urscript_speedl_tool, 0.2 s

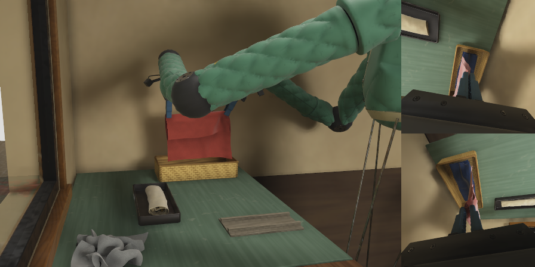R 107 193 1538, -46 89 6, 19 17 -97, 11. L -124 198 1485, -4 98 17, -22 -17 96, 2. Base. Camera 467, 0 18 98, 100 -1 0

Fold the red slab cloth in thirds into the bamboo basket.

speedl(in_tool([0.017, -0.009, 0.046, -0.02, 0.13, -0.03]), a=5) # right
rq_move(236) # right
speedl(in_tool([0.003, 0.010, 0.046, 0.00, 0.00, 0.00]), a=5) # left
rq_move(247) # left
set_base([0.000, 0.000, 0.00])
